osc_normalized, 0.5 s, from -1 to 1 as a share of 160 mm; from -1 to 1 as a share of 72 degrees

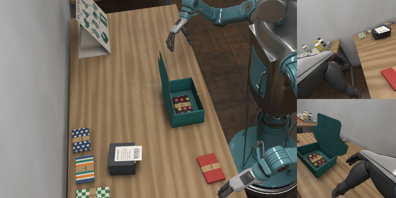R 460 -251 970, -11 41 -91, 97 26 0, 91, tips 15 -6 125, 21 100 126, 4 100 126. L 443 570 933, 10 -26 -96, -94 -34 -1, 90, tips 15 6 124, 21 -99 125, 4 -100 125. Base. Camera 764 1240 2119, -5 -71 -71, -99 14 -7

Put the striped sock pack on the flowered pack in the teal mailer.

[0.000, 0.000, 0.000, 0.000, 0.000, 0.000, -0.89, 0.000, 0.000, 0.000, 0.000, 0.000, 0.000, 0.000, 0.000, 0.000, 0.000, 0.000, 0.000, 0.000, 0.000, 0.000, -0.88, 0.000, 0.000, 0.000, 0.000, 0.000, 0.000, 0.000, 0.000, 0.000, -0.018, 0.172, -0.076]
